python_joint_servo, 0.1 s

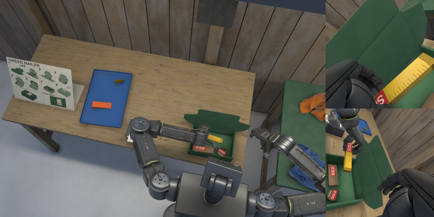R joints 67 76 -57 136 83 -64 15, 450 -199 1154, 0 -1 -100, 71 70 -1, 62, tips 13 2 105, 17 76 106, 4 77 105, -11 77 102, -23 78 91. L joints 75 36 -96 125 34 -80 84, 492 47 1014, -1 0 -100, -98 19 1, 21, tips 12 -21 104, 17 -55 105, 3 -55 105, -11 -55 102, -23 -50 92. Torso joints 845. Base. Camera -125 116 2594, 42 11 -90, 20 -98 -2
right.servo_j([1.172, 1.334, -0.994, 2.376, 1.452, -1.124, 0.256])
right.gripper.move(0.062)
right.move_thumb(0.013, 0.002, 0.105)
right.move_index(0.017, 0.076, 0.106)
right.move_middle(0.004, 0.077, 0.105)
right.move_ring(-0.011, 0.077, 0.102)
right.move_little(-0.023, 0.078, 0.091)
left.servo_j([1.317, 0.628, -1.670, 2.174, 0.588, -1.391, 1.468])
left.gripper.move(0.021)
left.move_thumb(0.012, -0.021, 0.104)
left.move_index(0.017, -0.055, 0.105)
left.move_middle(0.003, -0.055, 0.105)
left.move_ring(-0.011, -0.055, 0.102)
left.move_little(-0.023, -0.050, 0.092)
torso.move(0.845)
base.move(0.000, 0.000, 0.000)

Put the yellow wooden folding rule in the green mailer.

right.servo_j([1.172, 1.332, -0.995, 2.377, 1.450, -1.125, 0.259])
right.move_thumb(0.013, 0.001, 0.105)
right.move_index(0.018, 0.077, 0.106)
left.servo_j([1.246, 0.406, -1.750, 1.933, 0.480, -1.444, 1.674])
left.gripper.move(0.006)
left.move_thumb(0.014, -0.045, 0.096)
left.move_index(0.017, -0.042, 0.101)
left.move_middle(0.004, -0.048, 0.103)
left.move_ring(-0.010, -0.051, 0.101)
